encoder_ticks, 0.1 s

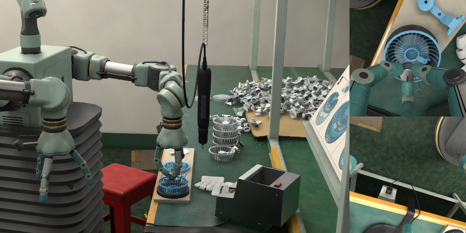R joints 8 109 -8 131 -103 93 98, 295 -426 172, 0 0 -100, 0 100 0, 142, tips 0 -82 147, 71 41 147, -71 41 147. L joints 87 2 -88 77 -130 110 108, 510 -67 83, 0 0 -100, 36 93 0, 14, tips 0 14 145, 13 -8 145, -14 -8 145. Torso joints 265. Base. Camera 905 -1697 786, -22 93 -30, 97 23 1
2136,3292,1961,3533,877,3110,3168,142,0,-82,147,71,41,147,-71,41,147,3032,2067,1044,2923,573,3302,3279,14,0,14,145,13,-8,145,-14,-8,145,265,0,0,2048

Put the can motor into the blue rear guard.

2135,3291,1962,3533,877,3110,3168,142,0,-82,147,71,41,147,-71,41,147,3006,2082,1035,2930,561,3279,3283,12,0,-8,131,-15,8,123,15,9,123,265,0,0,2048
